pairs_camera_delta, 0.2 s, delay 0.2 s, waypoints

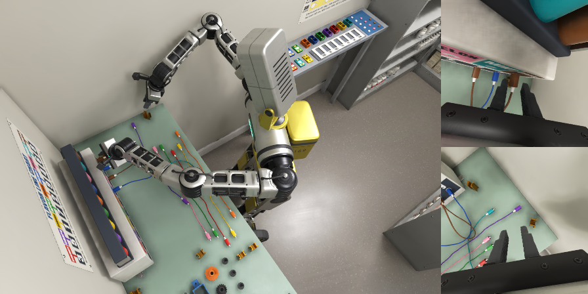R -332 -197 1323, -49 48 73, -15 -87 46, 25. L -483 45 1225, -67 20 72, -44 -88 -16, 25. Base. Camera 1277, 5 -48 -88

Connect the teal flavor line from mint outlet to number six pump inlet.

R: position x=+0 y=+0 z=+0 rotation rx=-0.3 ry=-0.5 rz=-0.4 | L: position x=+103 y=-4 z=-16 rotation rx=-4.1 ry=-4.9 rz=-13.0 | base forward=+0 left=+0 turn_left=+0.0
